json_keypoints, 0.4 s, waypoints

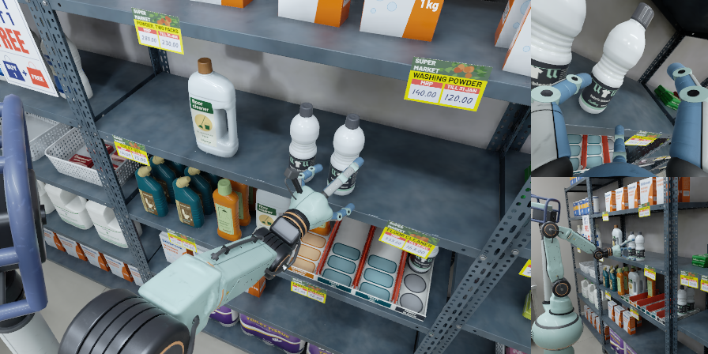R 506 -95 479, 96 -27 2, -27 -96 2, 125, tips 0 -52 146, 69 40 147, -69 40 146. Base. Camera -122 -197 1071, 66 29 -69, 40 -91 0
{"arm": {"points": [390.6, -62.4, 476.2, 525.6, -24.5, 477.3, 486.7, -164.5, 480.6], "thumb": [0.0, -52.4, 146.4], "index": [68.8, 40.0, 146.6], "middle": [-69.4, 39.9, 146.4]}, "base": [0.0, 0.0, 0.000]}

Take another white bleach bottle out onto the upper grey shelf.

{"arm": {"points": [362.5, -213.8, 401.2, 493.1, -162.3, 401.6, 468.5, -305.9, 404.1], "thumb": [0.0, -52.2, 146.4], "index": [69.2, 40.1, 146.5], "middle": [-69.2, 40.1, 146.4]}, "base": [0.0, -0.1, 0.000]}
